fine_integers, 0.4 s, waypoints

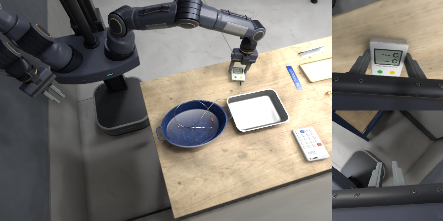R 364 -126 172, 25 24 -94, 71 -71 0, 18. L 355 713 21, 19 -8 -98, 36 93 0, 67. Camera 819 210 819, -40 9 -91, 27 96 -2
36373,-12580,17212,-27412,-11374,-4910,1823,35501,71295,2105,5445,28851,-594,6710

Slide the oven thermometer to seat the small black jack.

36362,-12588,17199,-27408,-11380,-4912,1823,35587,70182,2002,2464,29235,-314,5771
